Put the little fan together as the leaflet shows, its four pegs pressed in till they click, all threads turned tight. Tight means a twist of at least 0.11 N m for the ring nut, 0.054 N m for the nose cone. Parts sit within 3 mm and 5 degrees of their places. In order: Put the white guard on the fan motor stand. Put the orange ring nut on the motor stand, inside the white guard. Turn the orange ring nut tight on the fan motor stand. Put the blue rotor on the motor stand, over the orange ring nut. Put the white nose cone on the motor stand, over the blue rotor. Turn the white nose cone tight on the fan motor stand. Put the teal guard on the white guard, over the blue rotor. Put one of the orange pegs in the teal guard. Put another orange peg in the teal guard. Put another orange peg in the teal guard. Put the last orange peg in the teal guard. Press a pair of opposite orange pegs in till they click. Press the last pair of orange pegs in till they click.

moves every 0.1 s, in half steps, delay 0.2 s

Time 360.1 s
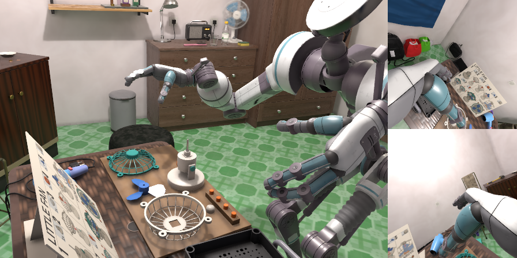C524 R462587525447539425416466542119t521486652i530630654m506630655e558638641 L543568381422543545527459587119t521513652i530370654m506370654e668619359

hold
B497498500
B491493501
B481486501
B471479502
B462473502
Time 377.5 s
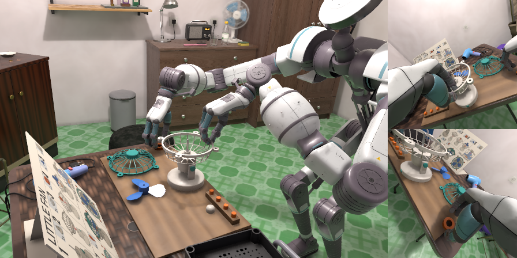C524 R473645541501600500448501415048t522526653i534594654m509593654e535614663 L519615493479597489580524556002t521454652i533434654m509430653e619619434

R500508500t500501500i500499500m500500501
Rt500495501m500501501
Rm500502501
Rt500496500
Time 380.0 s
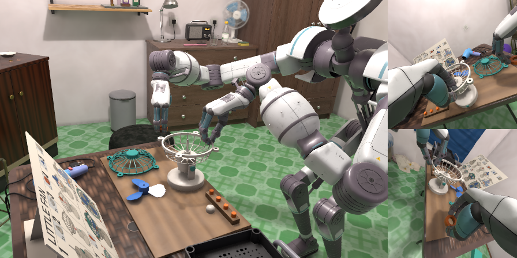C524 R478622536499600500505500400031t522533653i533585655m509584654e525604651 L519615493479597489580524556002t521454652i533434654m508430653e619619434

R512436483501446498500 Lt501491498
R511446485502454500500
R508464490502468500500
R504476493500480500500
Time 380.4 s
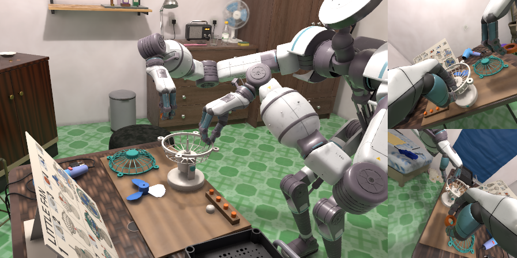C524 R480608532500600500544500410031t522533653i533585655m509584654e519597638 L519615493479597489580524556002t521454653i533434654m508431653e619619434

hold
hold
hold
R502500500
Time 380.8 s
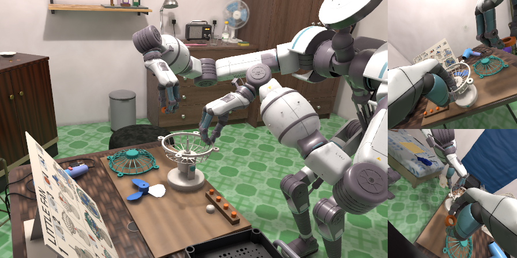C524 R481604531500600500555500416031t522533653i533585655m509584654e518596634 L519615493479597489580524556002t521454653i533434654m508431653e619619434

hold
hold
hold
Lt499506500i500496501m501496500
Lt500505500
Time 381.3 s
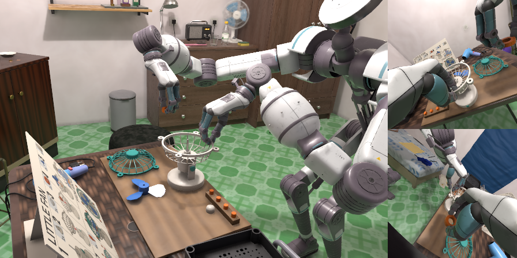C524 R481604531500600500555500416031t522533653i533585655m509584654e518596634 L519615493479597489580524556002t521455653i533434654m508430653e619619434

Lt501505500i499496501m502496500
Lt500507500i499496500m501496499
Lt498509500i499496500m499496499
Lt498510500i499496500m499496499
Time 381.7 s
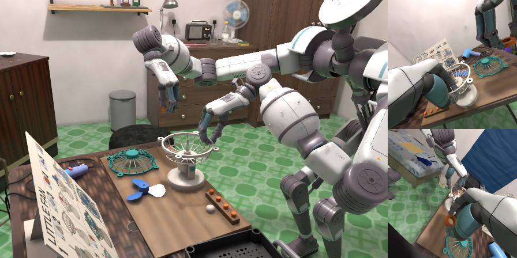C524 R481604531500600500555500416031t522533653i533585655m509584654e518596634 L519615493479597489579524556013t521461653i532429655m510426653e619619434

Lt497511501i499496500m499494501
Lt498507501i499496500m498494502
Lt499504500i498496500m498493502
Li498495500m498494501
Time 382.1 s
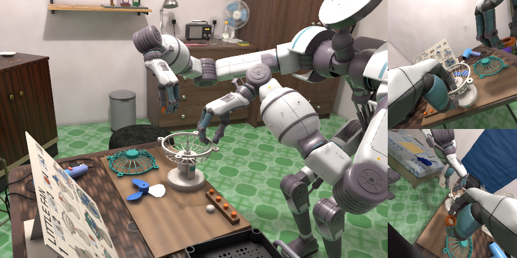C524 R481604531500600500555500416031t522533653i533585655m509584654e518596634 L519615493479597489579524556031t518473654i531424655m508419653e619619434

Li499495501m499494501
Lt500499500i500494501m499495501
R500500498500498500500 L500498500i500494501
R504500491500492500500 L502488501i500495500
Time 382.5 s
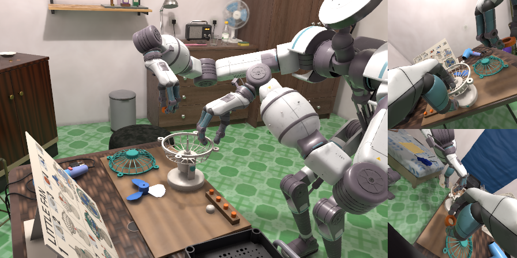C524 R481604531500600500555500416031t522533653i533585655m509584654e518596634 L519615493479597489579524556039t518474653i529418656m506412655e619619434

R509500479500484500500 L505476497i500495500
R519500458500468500500 L519464477507504502500i500495500e519486477
R524500439502454500500e484480419 L534458453516508504500i500494501e555490456
R531500418502444500500e480452408 L552458419526512506500i500494500e604500435
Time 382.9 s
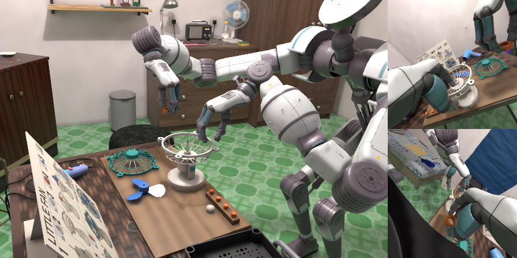C524 R483604528500600500564500423031t522533653i533585655m509584654e517595628 L520610492478597490580524555042t518473653i529411656m506410655e619617432

R536498411502438500500e479426406 L563466396533514508500i500494500e645508429
R538500412502434500500e482416403 L570478382538516511500i500495500e679512431
R536498413500434500500e491412395 L568494382538518513500i500494500e692510443
R534498413500436500500e498410389 L550526387536516514500i500494500
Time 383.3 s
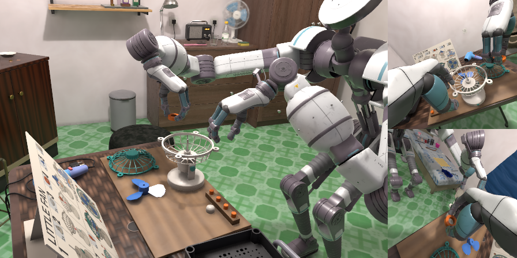C524 R491604508501600501593500463031t522533653i533585655m509584654e513583609 L534603471472595516584516551046t518473653i529403656m506410655e645618419

R534500413500436500500e508412381 L528562396534516514500i500495500
R534500413500436500500e519416374 L492594426532514513500i500495500
R533504416500438500500e529422374 L461606458532514515500i500495499
R525518434500450500500e529444398 L427598504537514518500
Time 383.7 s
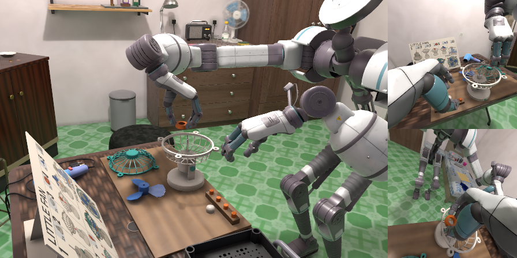C524 R497604493501600501600499502031t522533653i533585655m509584654e515565585 L538613455467587538588513545049t518473653i529397656m506410655e677622415

R516534455500466500500e524470430 L407578531540514521500i500496499
R507546480500484500500e512488466 L403558549540514521500i501494499
R501550494e504496491 L410544553536512520500
R500540502e499502502 L428536549527508516500
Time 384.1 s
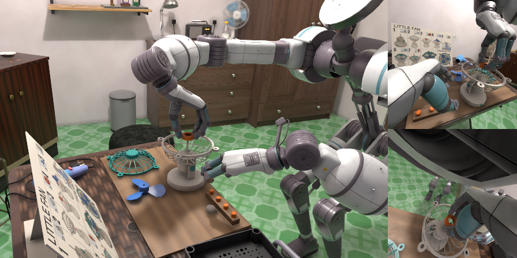C524 R501610482502600501596498529031t522533653i533585655m509584654e520558570 L521628460463569563591513539052t518473653i529391655m506410655e672636425

R500526502 L445532542519504512500i500499500
L460528539510502508500
R500504500 L472532538
L482524529502500501500
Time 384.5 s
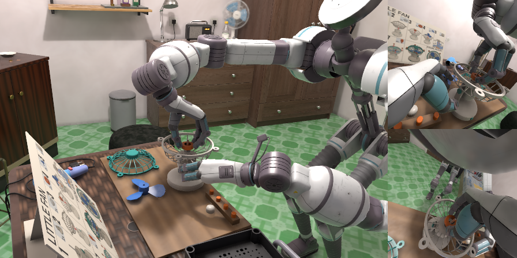C524 R501616483502600501596498528031t522533653i533585655m509584654e520558570 L508634470461555574592516537054t518473653i530388655m506410655e663645434

L490516519
L496508507
hold
hold
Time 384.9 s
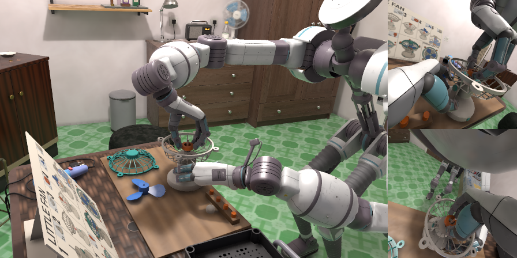C524 R501616482501600501596498528031t522533653i533585655m509584654e520558570 L506637473461554574592516537054t518473653i530388655m506410655e661648437

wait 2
R501502498t502510498i500494499m499494498 L500504502
R501506496t501509498i500495499 L499506502
R501510496t501508499m500495499 L499510502498500500500
R500512498t501507499i499496499m500496499 L498512500
R500514500 L499512502t500503500
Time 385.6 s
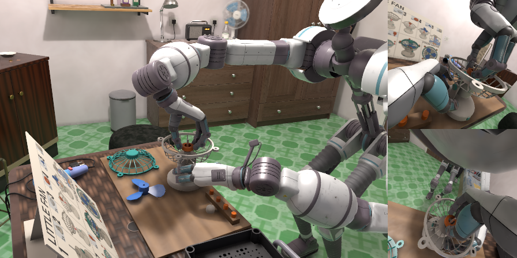C524 R502617482501600501596498528031t522533653i534585655m509583654e520559569 L506638473461554574592516537054t519473653i530388655m506410655e661648437

R498514500 L499512502m500500499
R498512500t500507498m500497499
R498508500500502498500
R500504500500518498500i500497499
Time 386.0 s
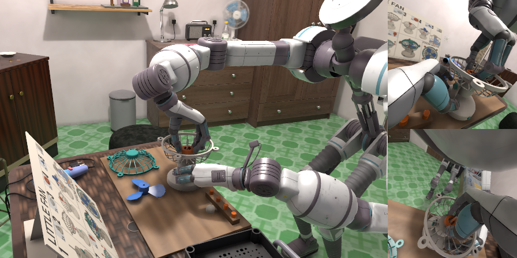C524 R501619482501600501596498528032t522532653i534585655m509583654e520561569 L506639473461555574592516537055t522474653i530388655m506410654e661648438

R500500500500540500500e485500539 L499510504500500500500
R498500500500566500500t500506499m500498499 Lm499501501
R498500500498586500500i499498500e470502598
R498502500498596499500t501507499 Lm500501501
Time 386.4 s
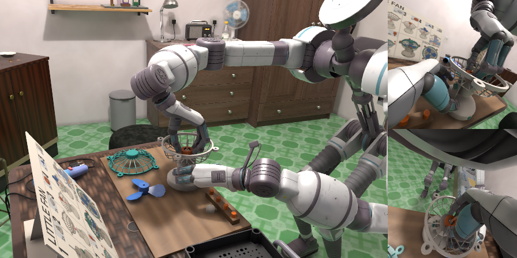C524 R501620482501600501600499503032t522531653i534585654m509583654e517561576 L506639473461554574592516537055t522474653i530388655m506409654e661648437

R498500500498598499500e477496623
R500502500496600499500 Lt498501500
R500502500496598499500e488476620
R500500502496594499500
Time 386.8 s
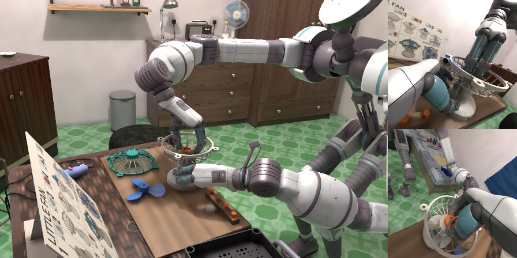C524 R501620482500600501579500439032t522531653i534585655m509583654e512560599 L506639473460555574591517537056t522475653i530388655m506410655e662648438

R500502500496590499500e502452590 Lt498501500
R500502500496582499500
R500500500496570499500e509434543
R500502498496562501500t500507499
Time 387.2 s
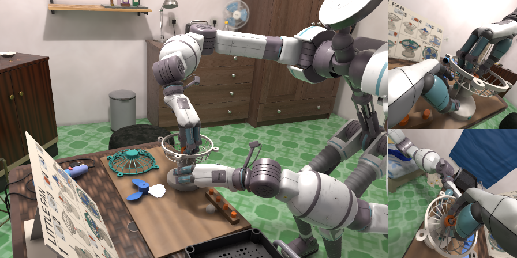C524 R501620482501600500528500404032t522531653i533585655m509583654e512551616 L506639473460555574591517537056t522475653i530388655m506410655e661648437

R501500498497560503500
R501502498498558500500e516420500
R500502498498556500500m500499500e514438488
R500502498500556500500e506474490
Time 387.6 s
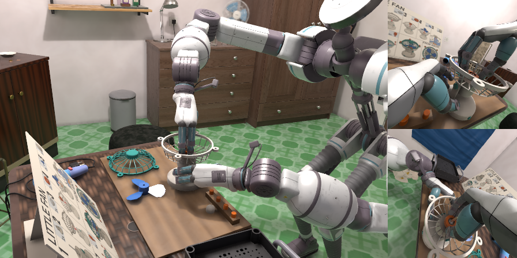C524 R501620483500600498480499402033t520530653i533584655m509582654e515536619 L506639473460555574591517537056t522475653i530388655m506410655e662648438

R500504500500562502500t502508499e495518497
R500504498500568502500e491536488
R500502498499574502500t503508498
R499502496500584502500e501494444
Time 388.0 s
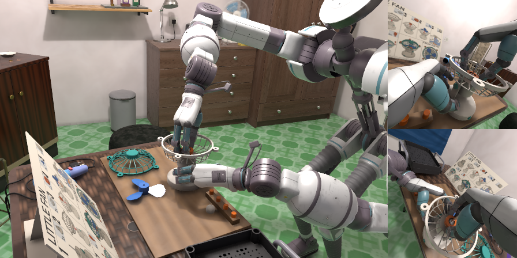C524 R502620483500600499440499420032t520531653i533584655m509583654e515536618 L506639473460555574591517537056t522475653i530388655m506410655e662648438

R499502496500594502500
R499502496503598503500e507486404
R499502496503598503500e511490394
R499502496502600501500e516494387
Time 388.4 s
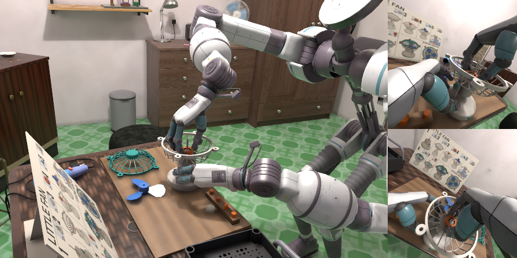C524 R502620483499600499406499465032t521531653i533585655m509583654e515535605 L506639473460555574591517537056t522475653i530388655m506410655e662648438

R499502496502600501500
R497500497502598501500e520512390
R497502497504598501500
R499502496504598501500e522530404 Lt499501500
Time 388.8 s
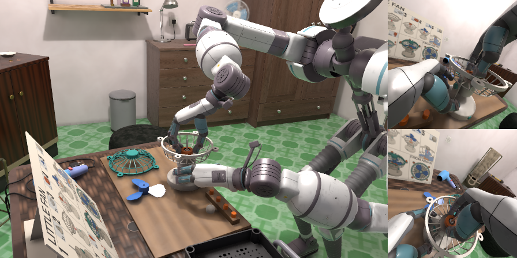C524 R502620483499600499405499532032t521532653i533585655m509583654e518536585 L506639473460554574591517537056t522475653i530388655m506409655e662648438

R499502496504592501500e526508411
R498502499502574501500e532480428
R498500499502552500500e528470448
R498500499502526500500 Lt499501500
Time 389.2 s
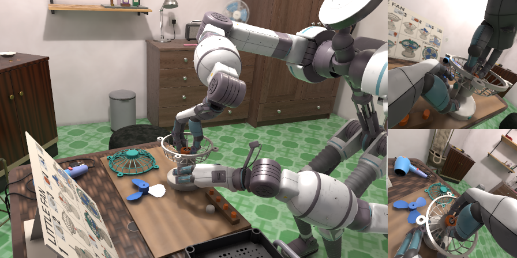C524 R502620482498600501442498582032t521532652i533585655m509584654e523537569 L506639473460554574591517537057t522476653i530388655m506410655e662648438

hold
hold
Rt502504500
R498498500500498500500t500501500i500499500m500499500
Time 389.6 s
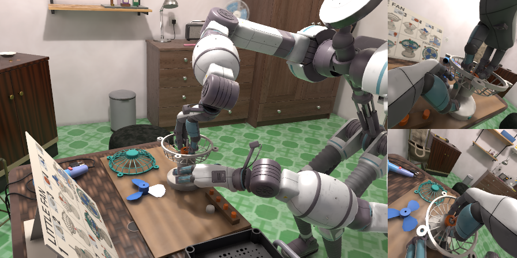C524 R502620482499600502452497588032t521532653i533585655m509584655e525535565 L506639473460554574591517537057t522476653i530388655m506410655e662648438

R498496500498480499500t500499500i500501500m500501500
R498494500497456497500e492476535
R498490500497428497500t500499500i500501500m500501500
R498490500500406498500t500499500i500502500m500501500e485460574
R499490502500396500500t500496500i500504500m500504500e483458591
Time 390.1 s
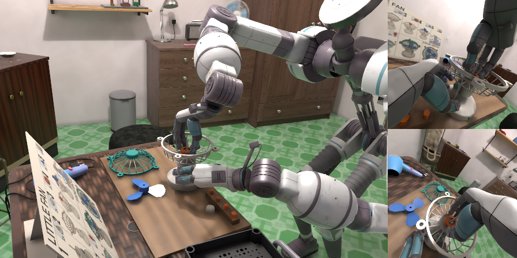C524 R502619482500600501423500564035t521531653i534587655m509586655e523532571 L506639473460554574591517537057t522476653i530388655m507409655e661649438

R501498504498394500500t500497500m500505500e480474602
R500502502498394499500t500497500e477492609 Lt500501500
R499504502500394498500e478504612
R497502503498394499500e483506613
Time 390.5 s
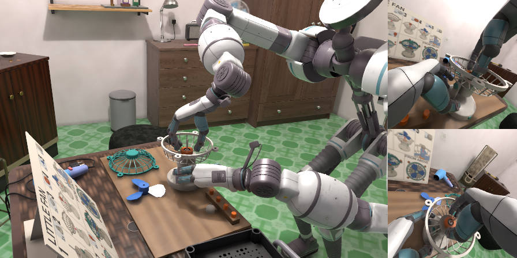C524 R502618482500600501400500504042t521528653i534590655m509590655e520526590 L506639473460554574591517537057t522477653i530388655m506409655e662648438

R499502502498396499500t500499501
R499500502498406499500e489520589
R496502501497416497500e496510567 Lt500501500
R496502501497424497500e498508550 L499508502
